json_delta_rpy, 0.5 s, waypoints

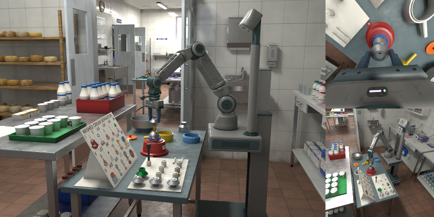R 493 207 202, 0 0 -100, 79 -62 0, 56. Base. Camera 229 2030 609, 11 -98 -18, -99 -12 0

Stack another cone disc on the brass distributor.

{"arm": {"position": {"x": 0.7, "y": -0.6, "z": -13.7}, "rotation": {"roll": -0.2, "pitch": 0.1, "yaw": 0.0}, "grip": 0.48}}
